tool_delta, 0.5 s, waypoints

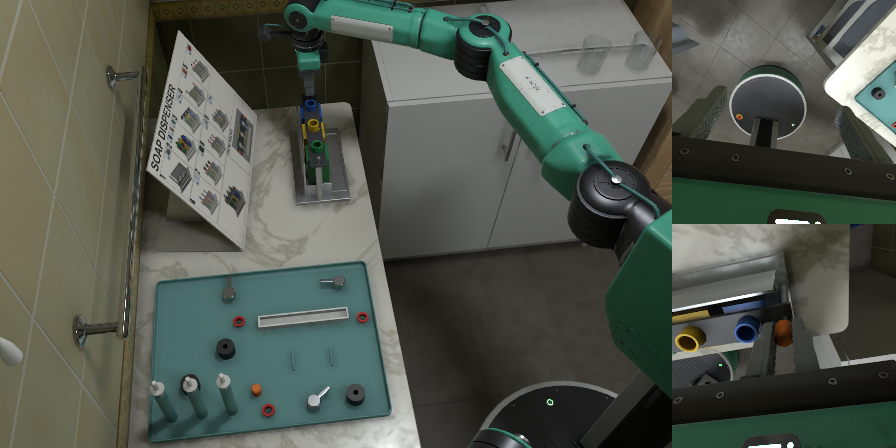R -63 1015 1175, 0 100 1, -11 -1 99, 17. L 141 814 174, 0 100 0, -56 0 83, 110. Base. Camera 1175, 0 79 61, 100 0 0

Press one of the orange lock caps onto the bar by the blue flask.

R500498504500500500491 L500500500500500500500
